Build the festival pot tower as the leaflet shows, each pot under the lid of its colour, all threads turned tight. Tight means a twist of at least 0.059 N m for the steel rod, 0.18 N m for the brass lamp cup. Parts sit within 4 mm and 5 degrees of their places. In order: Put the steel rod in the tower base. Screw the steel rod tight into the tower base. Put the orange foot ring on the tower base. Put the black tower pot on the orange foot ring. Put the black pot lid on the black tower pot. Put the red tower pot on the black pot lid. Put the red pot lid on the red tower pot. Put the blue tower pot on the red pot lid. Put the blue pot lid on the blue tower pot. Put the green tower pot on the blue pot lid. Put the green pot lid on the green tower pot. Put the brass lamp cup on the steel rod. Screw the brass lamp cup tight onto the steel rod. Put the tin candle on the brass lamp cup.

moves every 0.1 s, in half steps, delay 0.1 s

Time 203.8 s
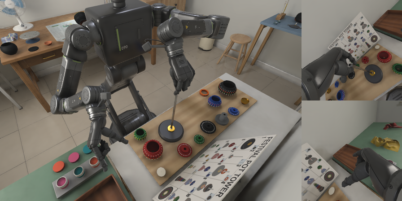C546 R471629309564567462449500414068t515491624i515603625m506544574r490540566l479539559e394642379 L528606365500600500454500589000t505461624i526443625m507456570r490459562l479460556e577573436

L500498503499500501500t510506500i491495500
Lt509503500i491498500
Lt505497499i495504499
Lt503488497i500511497
Lt502483496i503516496
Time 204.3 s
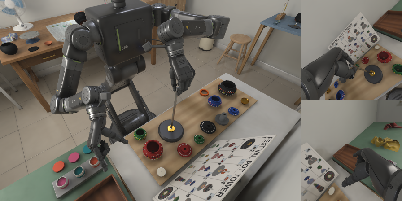C546 R471629309564567462449500414068t515491624i515603625m506544574r490540566l479539559e394641379 L527606365500600500454500589000t516463624i516442625m507456570r490459562l479460556e577573437

Lt498485496i503516495
hold
Lt498485495
Li502515494
Lt501484495
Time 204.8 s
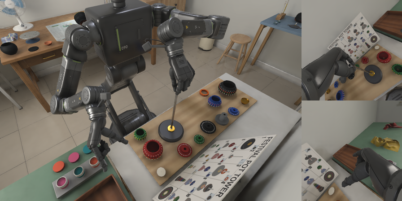C546 R471629309564567462449500414068t515491624i515603625m506544574r490540566l479539559e394641379 L527606365500600500454500589000t513462624i517444625m507456570r490459562l479460556e577573436

hold
Lt502484495
Li502514495
Lt503484496
Lt495498500i503501501
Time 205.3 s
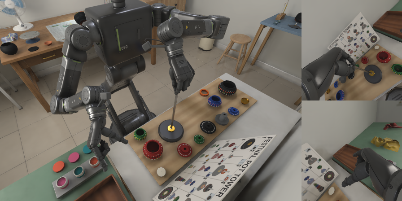C546 R471629310564567462449500414068t515491624i515603625m506544574r490540566l479539559e394641379 L527606365500600500454500589000t512457624i521453623m507456570r490459562l479460556e577573437

Lt493503500i504492502
Lt492503500i504491502
Lt497503500i502492501
Lt503505500i497493501
Lt509506500i492494500
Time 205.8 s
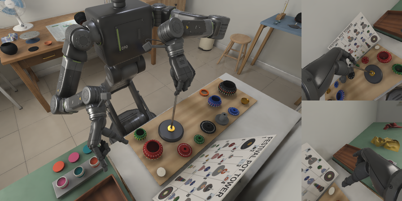C546 R471629309564567462449500414068t515491624i515603625m506544574r490540566l479539559e394642379 L528606365500600500454500589000t505462624i525443625m507456570r490459562l479460556e577573437

Lt510505500i491496500
Lt507500499i494501499
Lt504492498i499509498
Lt502484496i502516496
Lt501483496i502516496
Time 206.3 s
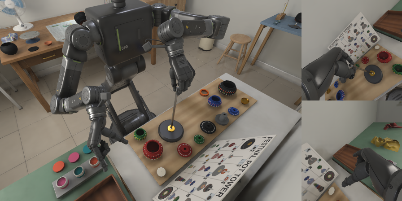C546 R471629309564567462449500414068t515491624i515603625m506544574r490540566l479539559e394641379 L527606365500600500454500589000t515463624i517443625m507456570r490459562l479460556e577573437

Lt498485496i502515495
hold
Lt499485495i503515494
Lt500484494
hold
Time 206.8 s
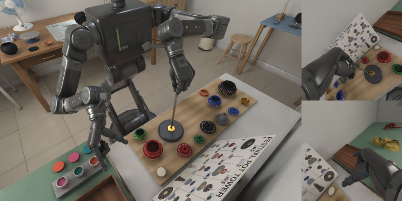C546 R471629309564567462449500414068t515491624i515603625m506544574r490540566l479539559e394641379 L527606365500600500454500589000t514462624i517444625m507456570r490459562l479460556e577573436

Lt501483495i503515495
hold
Lt502483496
Li500513495
Lt494503500i504493502
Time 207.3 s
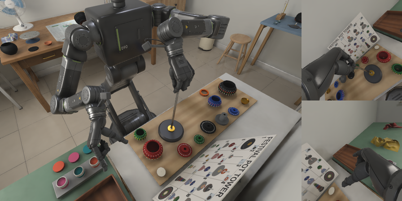C546 R470629310564567462449500414068t515491624i515603625m506544574r490540566l479539559e394641379 L527606365500600500454500589000t512457624i520453623m507456570r490459562l479460556e577573437

Lt492504500i506491502
Lt493505500i504491502
Lt499504499i499492501
Lt506506500i494494501
Lt510505500i491495500
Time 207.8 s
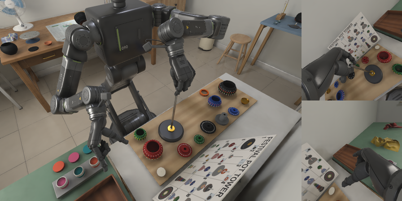C546 R471629309564567462449500414068t515491624i515603625m506544574r490540566l479539559e394642379 L528606365500600500454500589000t506462624i524442625m507456570r490459562l479460556e577573437

Lt509502500i493498500
Lt505495499i496505499
Lt502487497i500513497
Lt501483495i502517495
Lt498485496i503516495
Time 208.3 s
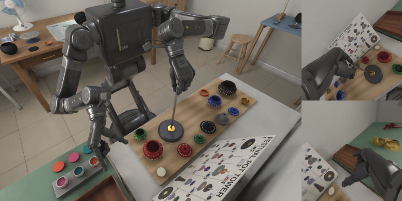C546 R471629309564567462449500414068t515491624i515603625m506544574r490540566l479539559e394641379 L527606365500600500454500589000t516463624i516443625m507456570r490459562l479460556e577573437

hold
Lt499485495
Lt500484495i503515494
hold
Lt502483495i502515494
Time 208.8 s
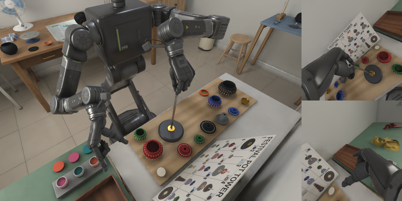C546 R471629309564567462449500414068t515491624i515603625m506544574r490540566l479539559e394641379 L527606365500600500454500589000t512461624i519444626m507456570r490459562l479460556e577573437

hold
Lt504484496
Li500514495
Lt497498500i503501500
Lt494500499i504498500
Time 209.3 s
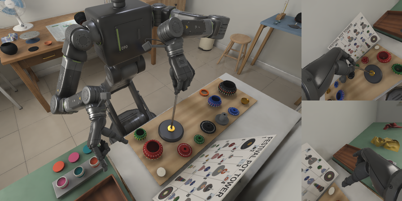C546 R471629310564567462449500414068t515491624i515603625m506544574r490540566l479539559e394641379 L527606365500600500454500589000t510460625i522447625m507456570r490459562l479460556e577573437

Lt494502499i504495501
Lt498503499i501494500
Lt505505500i496494500
Lt509506500i491494500
Lt510504500i491496500
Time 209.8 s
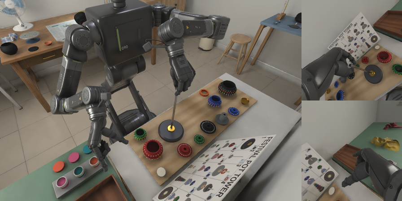C546 R471629309564567462449500414068t515491624i515603625m506544574r490540566l479539559e394641379 L528606365500600500454500589002t509465624i521440625m507456570r490459562l479460556e577573437

Lt507498499i495502499
Lt504490498i500510498
Lt502484496i502516496
Lt498485496i502516496
Li502515495
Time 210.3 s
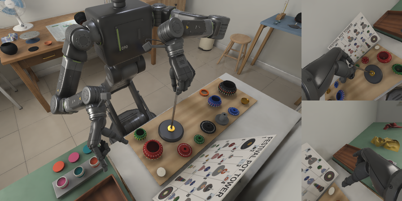C546 R471629309564567462449500414068t515491624i515603625m506544574r490540566l479539559e394641379 L527606365500600500454500589000t516462624i516443625m507456570r490459562l479460556e577573437

Lt498485495
Li503515494
Lt500484495
hold
Lt501484496i503515495
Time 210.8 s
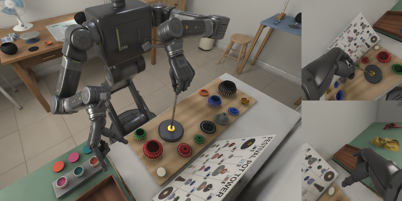C546 R471629310564567462449500414068t515491624i515603625m506544574r490540566l479539559e394641379 L527606365500600500454500589000t513461624i517444625m507456570r490459562l479460556e577573436

hold
Lt502484496
Lt495500500i502496502
Lt493503500i504492503
Lt492504500i505491502
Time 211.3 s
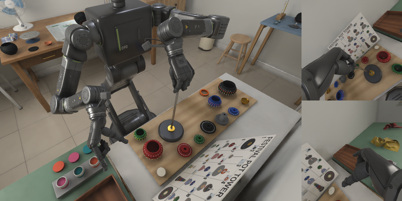C546 R471629310564567462449500414068t515491624i515603625m506544574r490540566l479539559e394641379 L527606365500600500454500589000t511459625i522451624m507456570r490459562l479460556e577573437

Lt496503499i503493501
Lt502504500i498494500
Lt507505500i493494500
Lt510505500i491495500
Lt508501500i493499500
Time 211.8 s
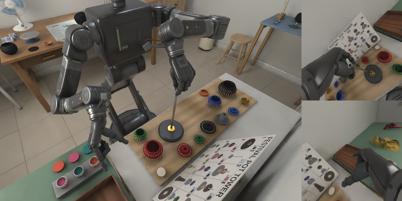C546 R471629309564567462449500414068t515491624i515603625m506544574r490540566l479539559e394641379 L528606365500600500454500589002t510465624i521440625m507456570r490459562l479460556e577573437

Lt505494498i498507498
Lt502486497i501514497
Lt501483495i502517495
Lt498485496
Li503515495
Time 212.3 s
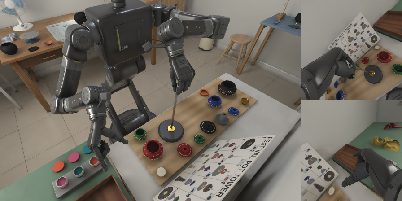C546 R471629309564567462449500414068t515491624i515603625m506544574r490540566l479539559e394641379 L527606365500600500454500589000t515462624i516443625m507456570r490459562l479460556e577573437

Lt499485495
Lt500484495
Li503515494
Lt501483495
hold
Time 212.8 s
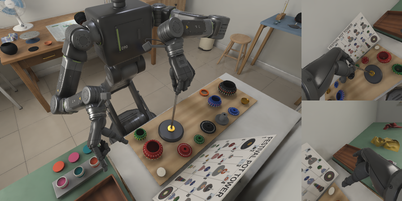C546 R471629310564567462449500414068t515491624i515603625m506544574r490540566l479539559e394641379 L527606365500600500454500589000t513461624i519444626m507456570r490459562l479460556e577573437

Lt502484496i500513495
Li500506498
Lt495502500i503493503
Lt493504500i506491503
Lt493505500i505491502
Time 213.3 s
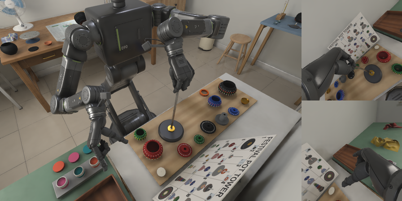C546 R471629310564567462449500414068t515491624i515603625m506544574r490540566l479539559e394641379 L527606365500600500454500589000t510459625i522451624m507456570r490459562l479460556e577573437

Lt499504500i501492501
Lt505506500i494494500
Lt510505500i491494500
Lt509502499i492498500
Lt506497499i496504499
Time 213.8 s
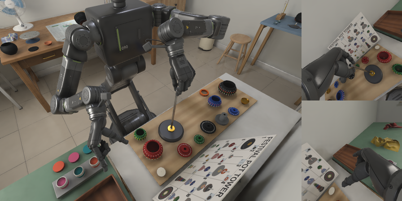C546 R471629309564567462449500414068t515491624i515603625m506544574r490540566l479539559e394641379 L528606365500600500454500589003t512466624i519439625m507456570r490459562l479460556e577573437

Lt503489497i500512497
Lt502484496i502516496
Lt498485496i503516496
hold
Lt498485495i502515494
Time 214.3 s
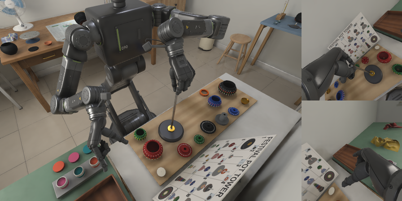C546 R471629309564567462449500414068t515491624i515603625m506544574r490540566l479539559e394641379 L527606365500600500454500589000t515462624i517444626m507456570r490459562l479460556e577573436

Lt500485495
Lt501484495i501514494
Li503514495
Lt503483495
hold
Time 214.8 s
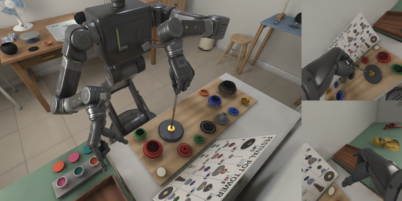C546 R471629310564567462449500414068t515491624i515603625m506544574r490540566l479539559e394642379 L527606365499600500454500589000t512461624i519446625m507456570r490459562l479460556e577573436

Lt503484496i501513495
Lt496498500i503500500
Lt494501500i505497501
Lt493504500i506491502
Lt496503499i502493501
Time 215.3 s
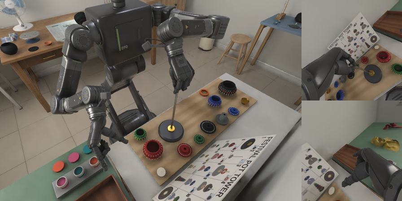C546 R471629310564567462449500414068t515491624i515603625m506544574r490540566l479539559e394642379 L527606365500600500454500589000t508460625i524447625m507456570r490459562l479460556e577573437

Lt503505500i497494500
Lt508506500i492494500
Lt510504500i491496500
Lt507499499i494501499
Lt504492498i498508498
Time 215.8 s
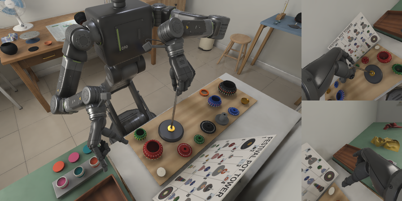C546 R471629309564567462449500414068t515491624i515603625m506544574r490540566l479539559e394641379 L527606365500600500454500589004t515466624i516439625m507456570r490459562l479460556e577573437

Lt502485496i501515496
Lt501484496i502516496
Lt498485496
Li503515495
Lt499485495i503515494
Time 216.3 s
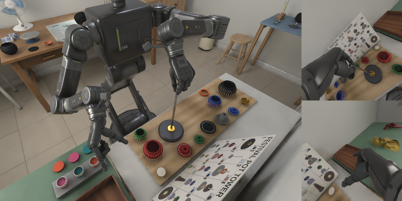C546 R471629309564567462449500414068t515491624i515603625m506544574r490540566l479539559e394641379 L527606365500600500454500589000t514462624i516443626m507456570r490459562l479460556e577573436

Lt500484495
Li503515494
Lt501483495
Li502514495
Lt503486496
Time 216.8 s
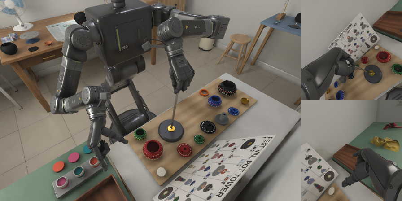C546 R471629310564567462449500414068t515491624i515603625m506544574r490540566l479539559e394641379 L527606365500600500454500589000t512457624i521453622m507456570r490459562l479460556e577573436

Li499506498
Lt494503501i503492503
Lt493504500i506491502
Lt494504500i505491502
Lt500504499i500492501
Lt506505500i494494501
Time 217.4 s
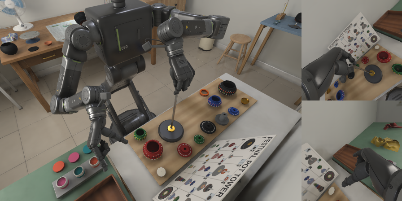C546 R471629309564567462449500414068t515491624i515603625m506544574r490540566l479539559e394642379 L528606365500600500454500589000t505461624i526444625m507456570r490459562l479460556e577573437

Lt510505500i491495500
Lt509502500i493499500
Lt505495499i496505499
Lt502487497i500513497
Lt501483495i502517495
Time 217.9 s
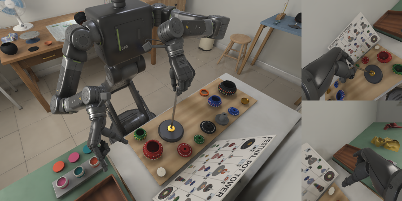C546 R471629309564567462449500414068t515491624i515603625m506544574r490540566l479539559e394641379 L527606365500600500454500589002t515465624i516440625m507456570r490459562l479460556e577573437

Lt498485496i503516495
Lt498486495
Lt499485495i503515494
hold
Lt500484495i502515494
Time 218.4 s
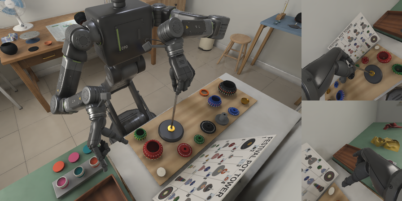C546 R471629309564567462449500414068t515491624i515603625m506544574r490540566l479539559e394641379 L527606365500600500454500589000t514462624i517444626m507456570r490459562l479460556e577573436

Lt501483495i502515494
Li502515495
Li502515495
Lt503484496
Lt496498500i503500500
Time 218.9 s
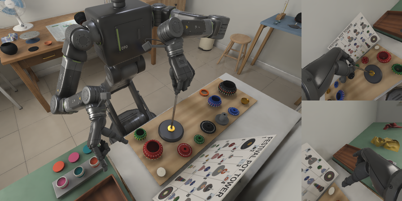C546 R471629310564567462449500414068t515491624i515603625m506544574r490540566l479539559e394641379 L527606365500600500454500589000t512460624i520446626m507456570r490459562l479460556e577573437

Lt494503500i505493501
Lt494504500i505491502
Lt498504499i502492501
Lt504505500i496494501
Lt509505500i492494500
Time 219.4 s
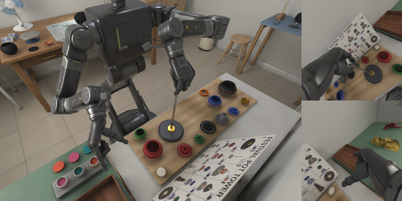C546 R471629309564567462449500414068t515491624i515603625m506544574r490540566l479539559e394642379 L528606365500600500454500589000t505462624i526444625m507456570r490459562l479460556e577573437

Lt509504500i491496500
Lt506498499i494502499
Lt503490498i498510498
Lt502484496i502517496
Lt498485496i503517495
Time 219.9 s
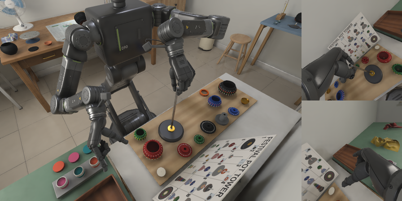C546 R471629309564567462449500414068t515491624i515603625m506544574r490540566l479539559e394641379 L527606365500600500454500589000t515463624i516442625m507456570r490459562l479460556e577573437

hold
Lt499485495
hold
Lt502484495i503515494
Lt502483495
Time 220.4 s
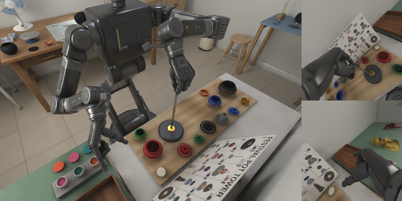C546 R471629309564567462449500414068t515491624i515603625m506544574r490540566l479539559e394641379 L527606365500600500454500589000t512462624i517444625m507456570r490459562l479460556e577573436

hold
Lt503483496i500515495
Li500515495
Lt506488497i500511496
Lt502492498i501506497
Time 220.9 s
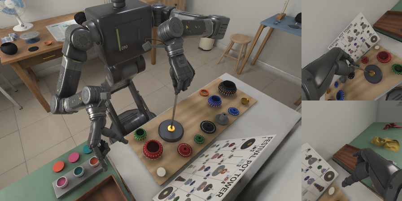C546 R471629310564567462449500414068t515491624i515603625m506544574r490540566l479539559e394641379 L527606365500600500454500589000t510460625i521446626m507456570r490459562l479460556e577573437

Lt496499499i503497500
Lt493502499i505493501
Lt496504500i503492502
Lt501505500i498493501
Lt507506500i493494500
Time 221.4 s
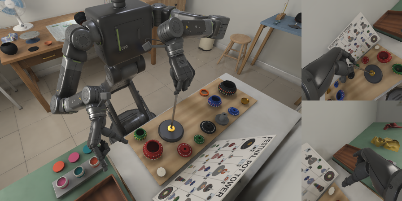C546 R471629310564567462449500414068t515491624i515603625m506544574r490540566l479539559e394642379 L528606365500600500454500589000t505461624i525445625m507456570r490459562l479460556e577573437

Lt509504500i492496500
Lt499499500i501501500
Lt501500500i500500501m500501503r500500502l500500502
Lt503502500i498500500m499501505
Lt505498500i494500500r500501503l500501503
